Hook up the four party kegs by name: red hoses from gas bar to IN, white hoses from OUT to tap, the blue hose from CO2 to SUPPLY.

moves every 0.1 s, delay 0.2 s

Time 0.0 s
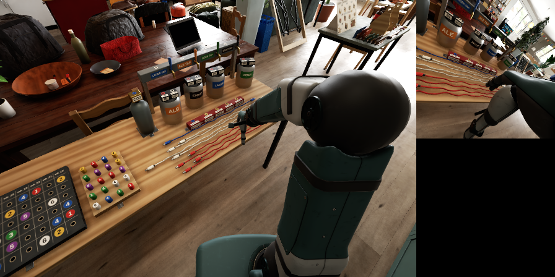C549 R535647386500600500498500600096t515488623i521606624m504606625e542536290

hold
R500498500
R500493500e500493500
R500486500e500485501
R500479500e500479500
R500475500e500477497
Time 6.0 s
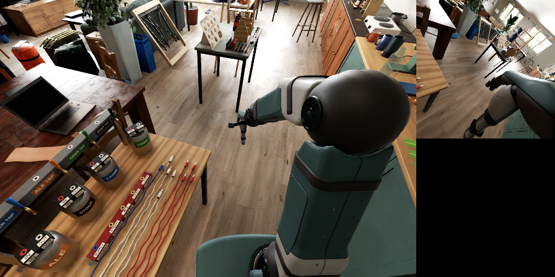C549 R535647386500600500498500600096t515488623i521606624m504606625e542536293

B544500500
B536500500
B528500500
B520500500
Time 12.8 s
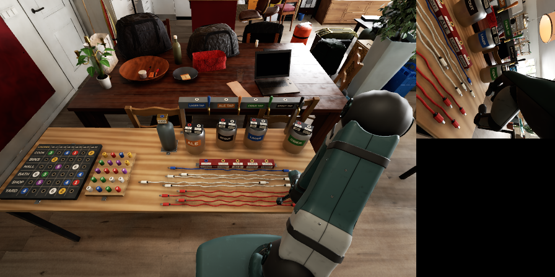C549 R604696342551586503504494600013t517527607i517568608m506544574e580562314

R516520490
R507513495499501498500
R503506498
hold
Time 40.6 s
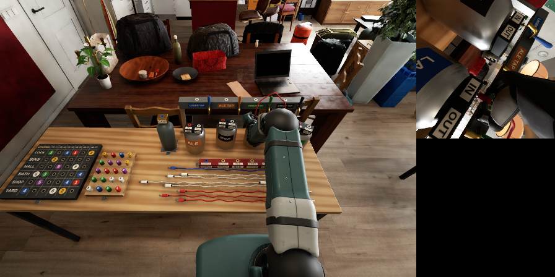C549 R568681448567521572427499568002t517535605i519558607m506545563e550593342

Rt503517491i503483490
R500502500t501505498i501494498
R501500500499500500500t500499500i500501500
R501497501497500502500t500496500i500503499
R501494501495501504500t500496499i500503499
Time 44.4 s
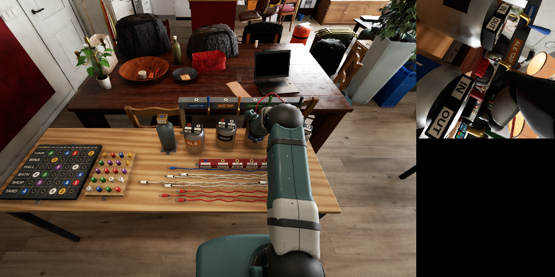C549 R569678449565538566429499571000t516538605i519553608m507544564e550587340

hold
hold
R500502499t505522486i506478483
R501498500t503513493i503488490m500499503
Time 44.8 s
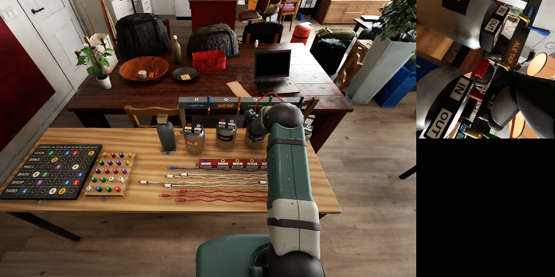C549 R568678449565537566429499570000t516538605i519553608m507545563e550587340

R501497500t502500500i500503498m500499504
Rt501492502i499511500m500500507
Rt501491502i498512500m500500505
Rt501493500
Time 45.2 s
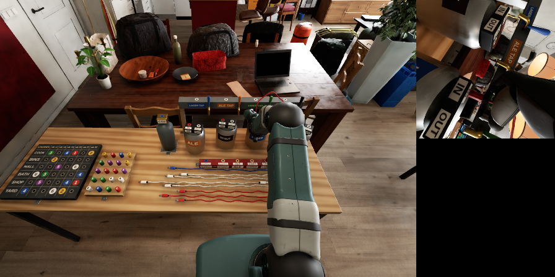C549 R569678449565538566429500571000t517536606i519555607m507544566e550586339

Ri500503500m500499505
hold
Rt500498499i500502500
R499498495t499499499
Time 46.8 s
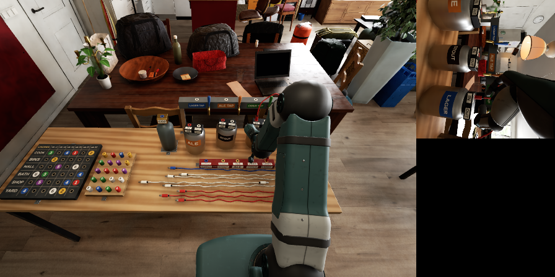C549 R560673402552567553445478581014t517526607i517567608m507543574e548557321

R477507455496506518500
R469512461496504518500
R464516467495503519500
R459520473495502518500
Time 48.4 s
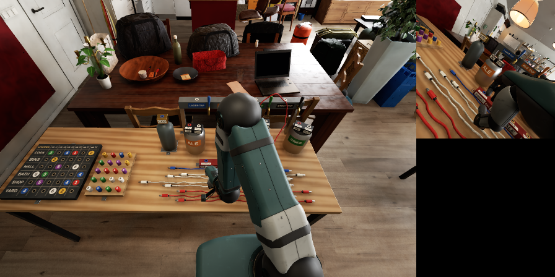C549 R494703355477596517479478595014t517526607i517567608m507543574e511573326

R453523482489500510500
R458526484490500508500
R466530487492501507500
R477532490495500505500
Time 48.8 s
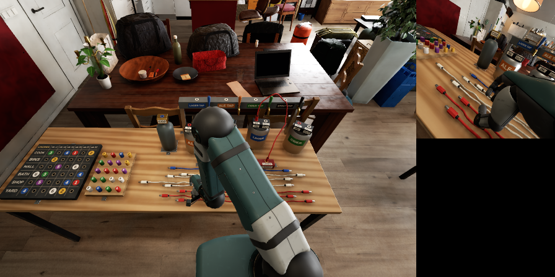C549 R472715346462592501481492598014t517526607i517567608m507543574e498582324

R486532494497500503500
R494527497
R498521499
R500512500
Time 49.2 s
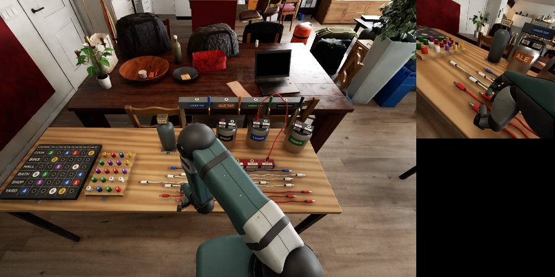C549 R465728343458590496482496598014t517526607i517567608m507543574e491595324

R500505500
hold
hold
R500507503500500499500t500501500i500499500
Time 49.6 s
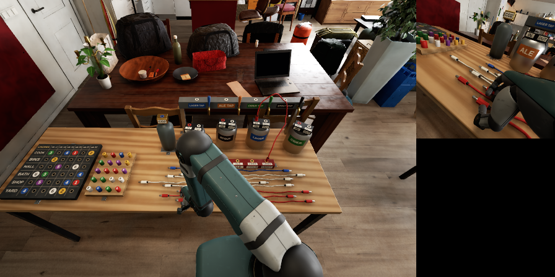C549 R465731343457590496482496598014t517526607i517567608m507543574e490598325

R499514506t500503499i500498499m500500499
R499514505t500501500i500499500m499500500
R500509500
R503504491500498500500
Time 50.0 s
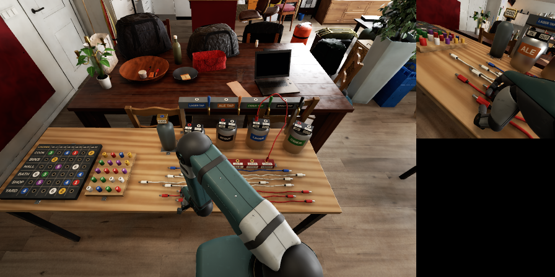C549 R465735345458591496482496598012t517528606i517566607m506543574e490602325

R504502484
R502503489
R500506498
R499504503
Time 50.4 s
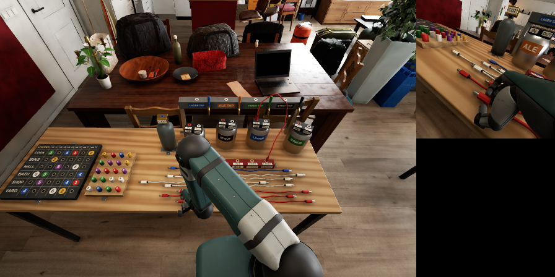C549 R466737341458591495480496598012t517528606i517566608m506543574e489604325

R500502502
Rm501501501
hold
Rt500502500i500498500
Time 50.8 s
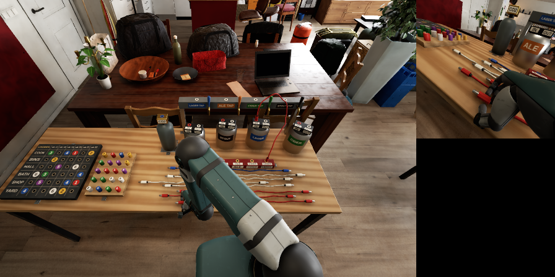C549 R465738341458591495481496598013t518527606i517566608m506543574e489605325

Rt500505500i500495500
hold
Ri500501500
Ri500502500
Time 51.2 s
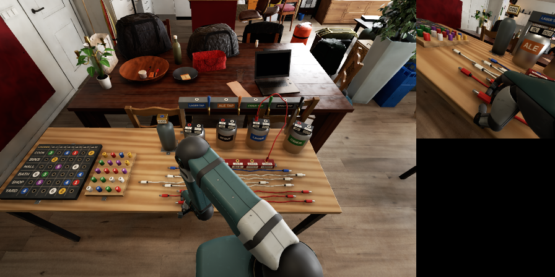C549 R465738341458591495481496598009t518530606i518564608m507544574e489605325

Rt500502501
Rt499498500i500498499m499500500
Rt500505497i501491496m499500499
Rt501514492i503483491m500500497
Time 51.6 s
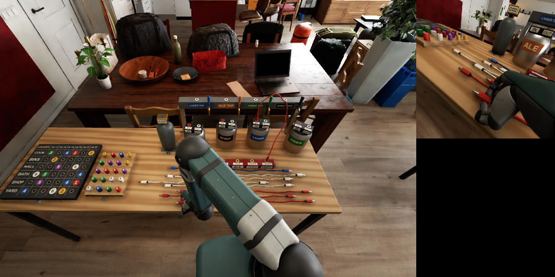C549 R465738341458591495481496598007t518532606i518565608m507544574e489605325

Rt503522487i505478486m500500497
Rt502519490i504483490m500500497
R500497500t502519490i504483491m500500497
R500492500i504482490m500500497
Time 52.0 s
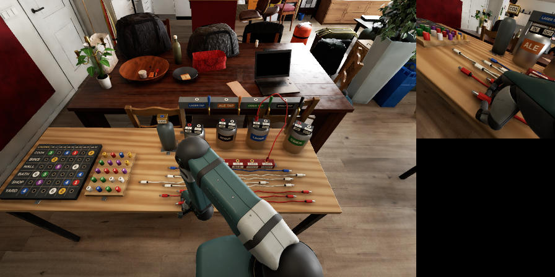C549 R466738341458591495481496598001t518535604i519559605m506544571e489605325

R500488500t502519489i504481489m500500497
R500486500t502519488i504480488m500500497
R500490500t502519487i504480487m500500497
R500495500t503520487i505479486m500500497
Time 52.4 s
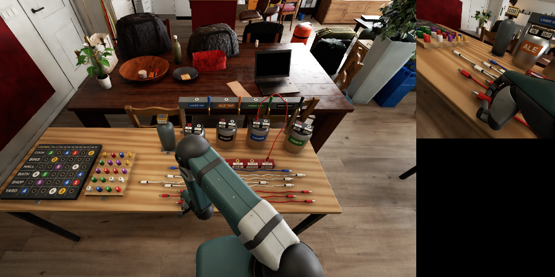C549 R466734341458591495481496598001t518536605i518560607m506544566e489601325

Rm500501498
Rt503520486m500501498
hold
hold
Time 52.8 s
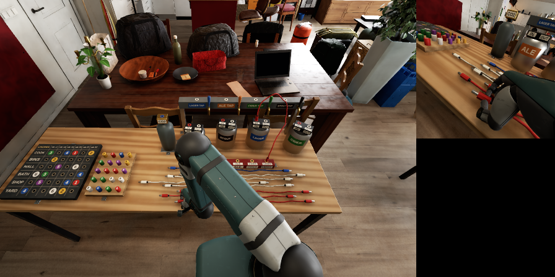C549 R466733341458591495481496598001t519536605i518560607m506544564e490600324

R499494501502498499500
R496487503504496498500
R492477506506492496500
R489468508509489494500
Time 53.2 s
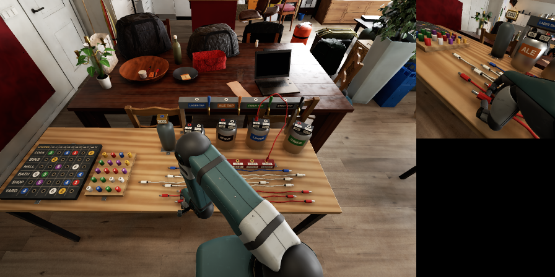C549 R465730342460591496478494597001t519536605i518560607m506545563e490597324

R486461509511487493500
R485459509511487493500
R485459509512487493500
R486459509512487493500
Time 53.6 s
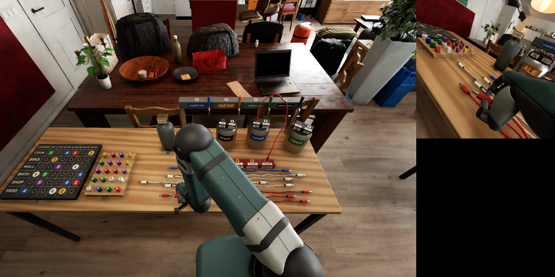C549 R460715346468595504461483590001t519536605i518560607m506545563e491583319

R488459512512488492500
R491460515513489492500
R497461521514490492500
R503463527515491491500
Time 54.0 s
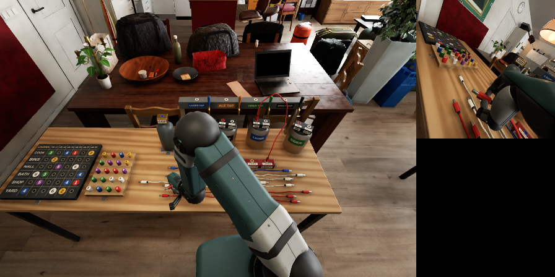C549 R456701351476596514445475580001t519536604i518560607m506545563e496569313

R510465532515493490500
R514468535515494489500
R517469537515495489500
R517469538515496489500
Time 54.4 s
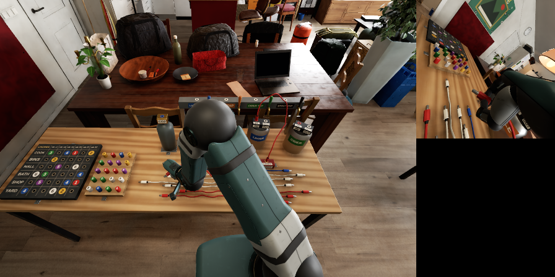C549 R459684365488593535431467564001t519536604i518560607m506545563e503559310

R517470538514496488500t501520488i505478485
R516472538514496488500
R515477539514496487500
R513481541514496487500
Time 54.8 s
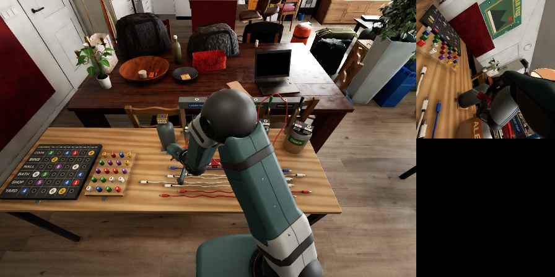C549 R465673379499586551423467554001t519536605i518560607m506545563e511554309

R511487542514496487500
R509492543514496487500
R507498544513496486500
R506502545513496486500
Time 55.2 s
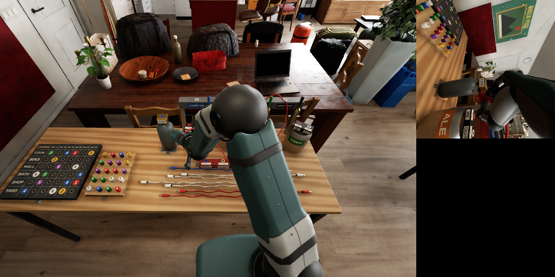C549 R470665399511572569413473542001t518536605i518560607m506545563e513556313

R505506546513496486500
R504509547513496486500
R503511547513496486500
R502512546512496486500
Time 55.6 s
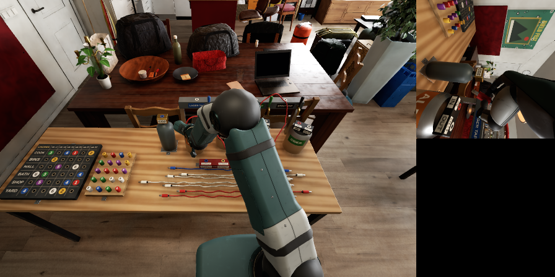C549 R473666419520554581407485533001t518536605i518560607m506545563e512566322

R502514541511497487500
R501516533509498489500
R500517519505499494500
R499515507502499498500
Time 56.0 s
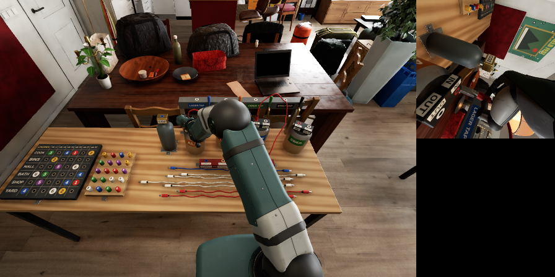C549 R474670435525539589404497528001t518536605i518560607m506545563e512581331

R500509500
R500503499
R500501499500500500500
hold
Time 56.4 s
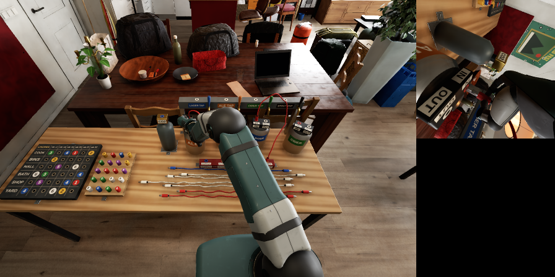C549 R474675438525535590404500527001t518536605i518560607m506545563e511585333

hold
R500500500
hold
hold
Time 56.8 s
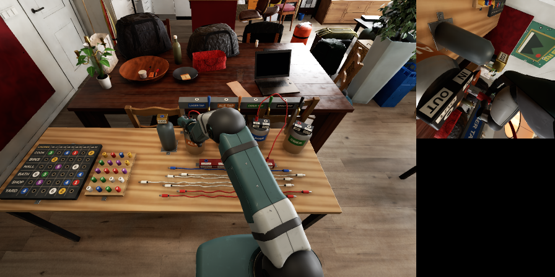C549 R474675438525535590404500527001t518536605i518560607m506545563e511585333

hold
hold
R501504500
R502508499
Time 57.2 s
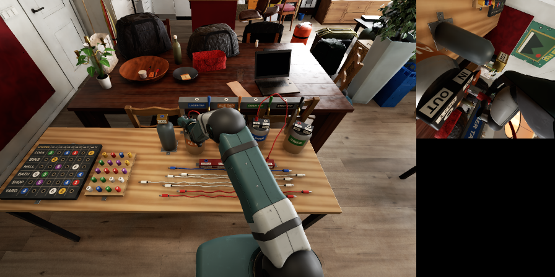C549 R474675438525535590404500527001t518536605i518560607m506545563e511585333

R501510499
R500509500
R499507500500500499500
R499505500
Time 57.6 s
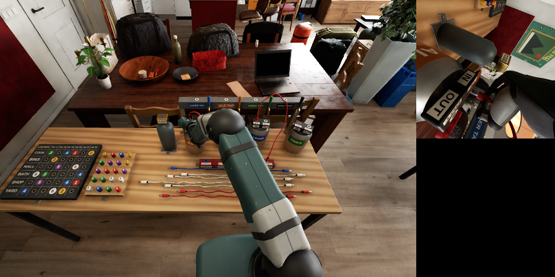C549 R474678438525535590404500527001t518536605i518560607m506545563e511588334

R500507499499500499500
R501511499
hold
R501507500
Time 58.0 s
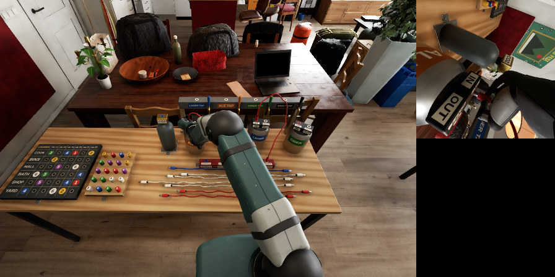C549 R474681438525535590404501527001t517536605i518560607m506545563e510589334

hold
hold
hold
R501503500t503515492i504483489
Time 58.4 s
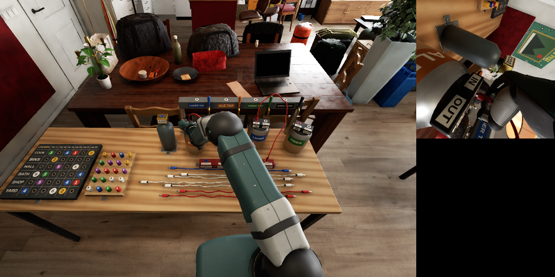C549 R474681439525535590404501527001t517536605i518560607m506545563e510590335

R501500500t501505498i501493497
R501498500t500499500i500501500
R500496500499500500500t499497501i499503500
R500490500499500501500t499497500i500503500
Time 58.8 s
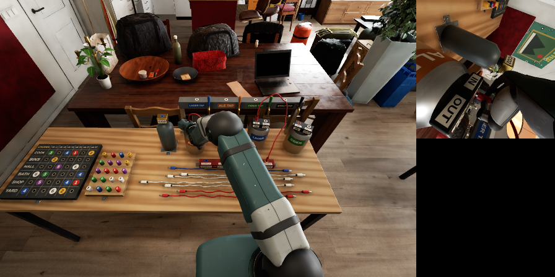C549 R474681438525535590404501527002t518535605i518560607m506545563e511589334

R499485501t499498499
R499487501499500501500
R499493500t500499500m500499502
R500497500499500501500t501498501m500499506
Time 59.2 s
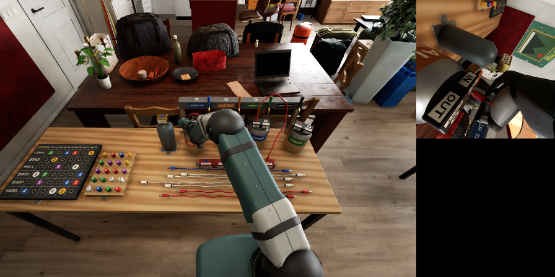C549 R474677438525536590404501527007t517532605i518563607m506545563e511586333

Ri500501500
Rm500500506
Rt500499501m500500506
Rt500504501i500496501m500500505
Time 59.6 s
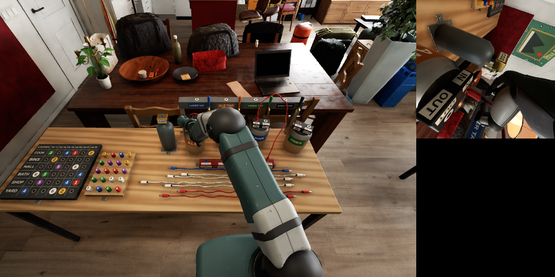C549 R473676438525538589404500527009t518530606i518564607m506544569e511585333

R500501501500500500500
Rt500504500i500495500
Rt500503500i501495500m500500501
R500500500i501495500
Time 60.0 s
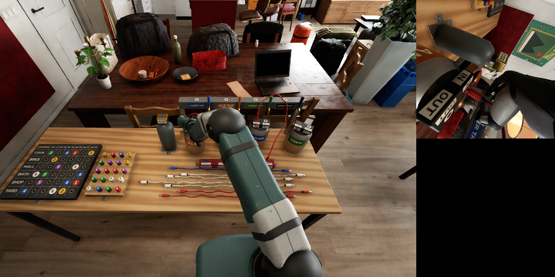C549 R473676439525538589404500527004t518533607i518561608m506544574e511585333

Rt500497500i501495500
Ri500495500
Ri500495500
Ri500495499
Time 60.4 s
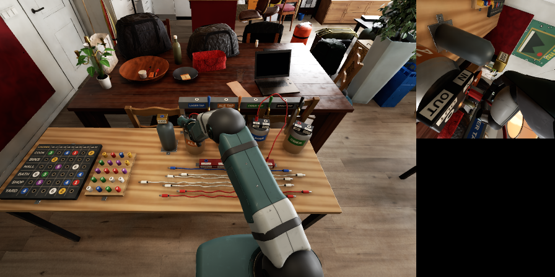C549 R473676439525538589404500527001t518533607i519555608m506543574e511585333

R501501500t500505498i501496497
Rt501514493i502489492m500500497
R501503500t502515493i503488492
R501505500i503487492m500500497
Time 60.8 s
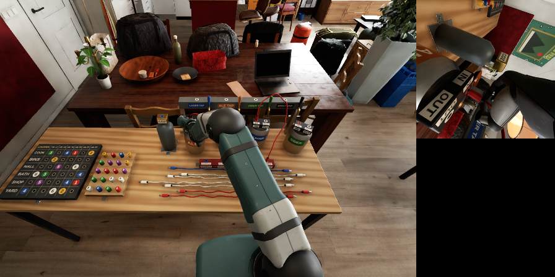C549 R473676439525537589404500527000t517534606i519552608m506543574e511586333

R501509499t502516492i503485490m500500497
R502514499t503518490i504482488m500500497
R503520499t503520488i505480486m500500497
R504525500t503522486i505478483m500500497
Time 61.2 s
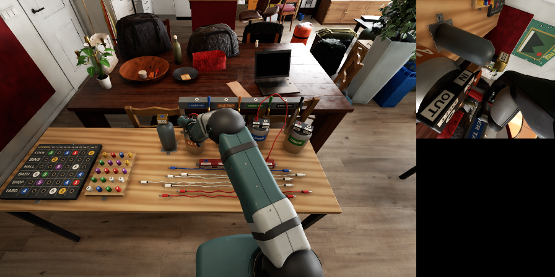C549 R473677439525537590404499527000t517535605i519552607m506544569e511587334

R503525498498500499500t504524484i506477481m500500497
R503519497m500500497
R502513496t505523486m500500497
R500507497
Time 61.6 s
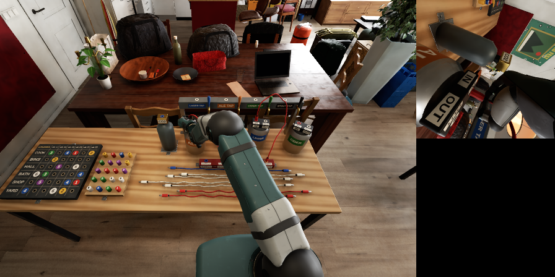C549 R473679440525537589404498528000t516537604i519553607m507544566e510589335

Rt505523485m500501498
R500507497i506476480
R499507496
hold
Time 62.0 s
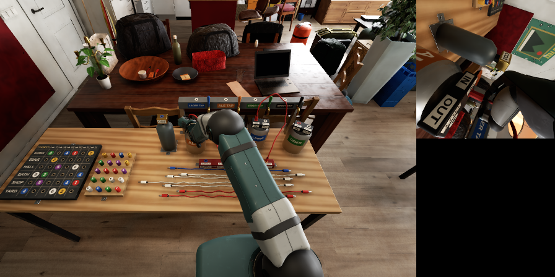C549 R473678439525538589404499528000t516537605i519553608m507544563e510588334

R500507497
R501504498t504520488i505480484m500500501
R501499500t503508496i502494494m500498504
R501497500t501496501i499508499m500498507
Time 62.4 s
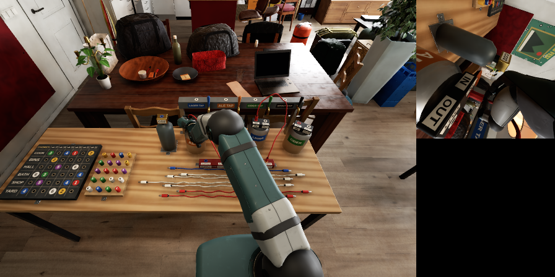C549 R473678439525538589404499528000t516537605i519552608m507545563e510588334

Rt501493502i498512499m500500506
R501498500t501492503i498513500m500500506
Rt501494502i498507501m500501505
R502500501t500498499i499502500
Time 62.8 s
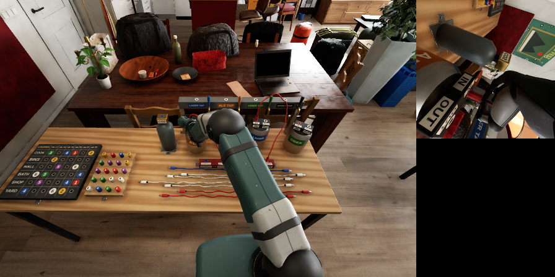C549 R474677439526538589404500528006t517531607i518561607m507543570e511586333

Rt500501498i500499500
Ri500499500
R501500500
R501500500500500500500t500501500
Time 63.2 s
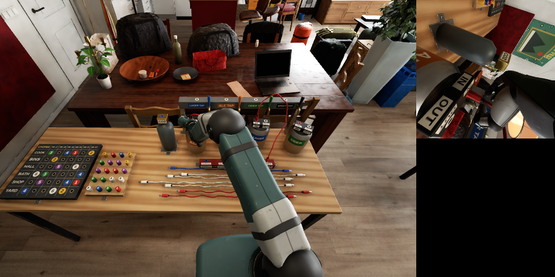C549 R474677439526538589404500528011t517528606i518565608m507544574e511586333

R501500500
hold
hold
hold
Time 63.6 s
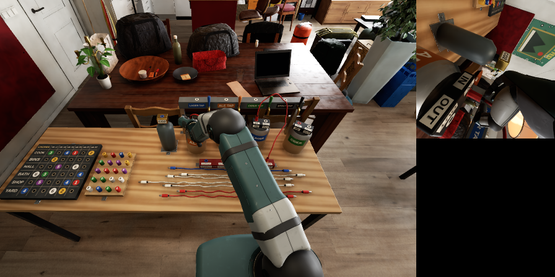C549 R474677439526538589404500528010t518529606i517565608m507544574e511586333

hold
R498498493t500497500i500503500
R497496484500499501500
R499493470498499503500
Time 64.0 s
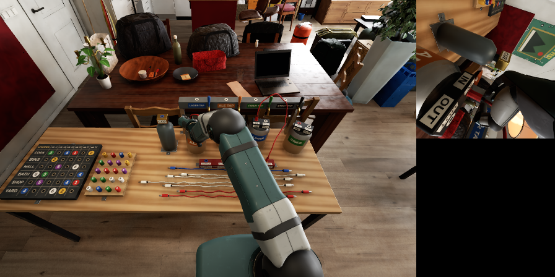C549 R474677438526538589404500528011t518529606i517565608m507544574e511586333

R504491459494501506500
R511491453491503510500
R517493452489506513500
R520494453488507514500
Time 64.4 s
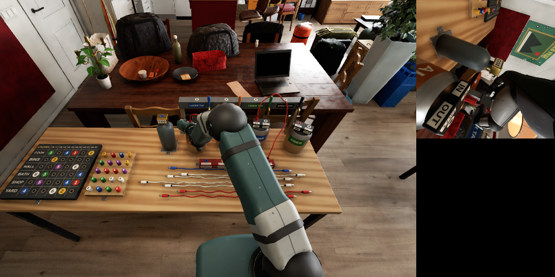C549 R475674423523546586404494529014t518526606i517568608m507544574e512574327

R521494454488508514500
R521494454488508514500
R522495455488509514500
R523498457487510513500
